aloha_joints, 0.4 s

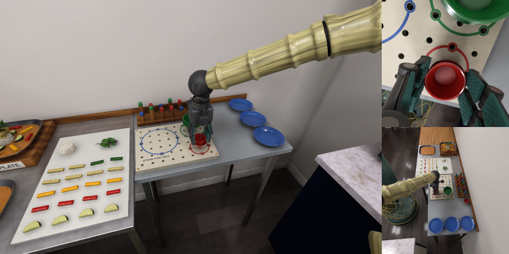R joints 129 29 48 112 -63 -62 54, 669 -80 59, 0 -1 -100, 18 -98 1, 52. Torso joints 563. Base. Head -4 39. Camera 136 -7 545, 77 -5 -63, -7 -100 0
[2.248, 0.502, 0.839, 1.959, -1.103, -1.076, 0.937, 0.46, 0.563, 0.000, 0.000, 0.000, -0.070, 0.681]

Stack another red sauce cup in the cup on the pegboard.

[2.233, 0.503, 0.842, 1.962, -1.120, -1.070, 0.949, 0.42, 0.564, 0.000, 0.000, 0.000, -0.071, 0.681]
